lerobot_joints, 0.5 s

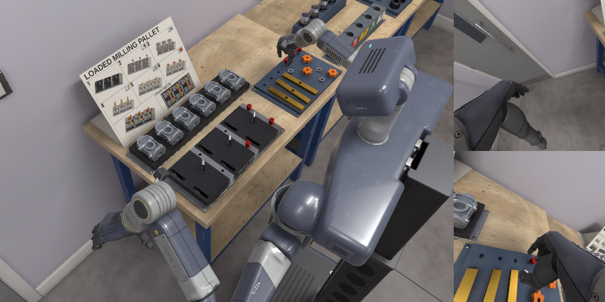R joints 84 65 -75 81 51 -64 20, 494 -545 91, 0 0 -100, 89 -45 0, 24, tips 15 20 124, 15 75 125, 6 44 74, -10 40 66, -22 39 59. L joints 87 87 -60 107 72 -97 31, 403 438 272, -13 7 -99, -93 -35 10, 96, tips 15 12 123, 21 -106 124, 4 -106 125, -13 -107 122, -28 -104 102. Torso joints 616. Base. Camera -4 662 1215, 31 -50 -81, -83 -56 3
{"right_j1.pos": 83.7, "right_j2.pos": 65.2, "right_j3.pos": -75.1, "right_j4.pos": 80.7, "right_j5.pos": 50.7, "right_j6.pos": -64.4, "right_j7.pos": 20.3, "right_grip.pos": 25, "right_thumb_x.pos": 14.9, "right_thumb_y.pos": 19.7, "right_thumb_z.pos": 124.2, "right_index_x.pos": 15.4, "right_index_y.pos": 74.7, "right_index_z.pos": 125.2, "right_middle_x.pos": 6.2, "right_middle_y.pos": 43.5, "right_middle_z.pos": 74.1, "right_ring_x.pos": -10.2, "right_ring_y.pos": 40.3, "right_ring_z.pos": 66.2, "right_little_x.pos": -21.6, "right_little_y.pos": 38.7, "right_little_z.pos": 59.5, "left_j1.pos": 86.8, "left_j2.pos": 86.6, "left_j3.pos": -60.1, "left_j4.pos": 106.8, "left_j5.pos": 71.6, "left_j6.pos": -97.4, "left_j7.pos": 30.7, "left_grip.pos": 100, "left_thumb_x.pos": 15.1, "left_thumb_y.pos": 12.0, "left_thumb_z.pos": 123.1, "left_index_x.pos": 21.1, "left_index_y.pos": -105.7, "left_index_z.pos": 124.2, "left_middle_x.pos": 4.0, "left_middle_y.pos": -106.2, "left_middle_z.pos": 125.3, "left_ring_x.pos": -12.5, "left_ring_y.pos": -106.9, "left_ring_z.pos": 121.5, "left_little_x.pos": -28.1, "left_little_y.pos": -104.4, "left_little_z.pos": 102.2, "t1.pos": 615.5, "forward.pos": 0.0, "left.pos": 0.0, "turn_left.pos": 0.0}

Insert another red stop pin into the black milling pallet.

{"right_j1.pos": 79.1, "right_j2.pos": 66.2, "right_j3.pos": -72.8, "right_j4.pos": 64.6, "right_j5.pos": 53.5, "right_j6.pos": -58.0, "right_j7.pos": 13.3, "right_grip.pos": 25, "right_thumb_x.pos": 14.9, "right_thumb_y.pos": 19.8, "right_thumb_z.pos": 124.3, "right_index_x.pos": 15.4, "right_index_y.pos": 73.7, "right_index_z.pos": 125.2, "right_middle_x.pos": 6.1, "right_middle_y.pos": 43.4, "right_middle_z.pos": 74.2, "right_ring_x.pos": -10.2, "right_ring_y.pos": 40.4, "right_ring_z.pos": 66.3, "right_little_x.pos": -21.3, "right_little_y.pos": 38.6, "right_little_z.pos": 59.4, "left_j1.pos": 86.9, "left_j2.pos": 86.6, "left_j3.pos": -60.1, "left_j4.pos": 106.8, "left_j5.pos": 71.6, "left_j6.pos": -97.4, "left_j7.pos": 30.6, "left_grip.pos": 100, "left_thumb_x.pos": 15.1, "left_thumb_y.pos": 12.0, "left_thumb_z.pos": 123.1, "left_index_x.pos": 21.1, "left_index_y.pos": -105.7, "left_index_z.pos": 124.2, "left_middle_x.pos": 4.0, "left_middle_y.pos": -106.2, "left_middle_z.pos": 125.3, "left_ring_x.pos": -12.5, "left_ring_y.pos": -106.9, "left_ring_z.pos": 121.5, "left_little_x.pos": -28.1, "left_little_y.pos": -104.4, "left_little_z.pos": 102.2, "t1.pos": 615.7, "forward.pos": 0.1, "left.pos": 0.1, "turn_left.pos": 0.0}
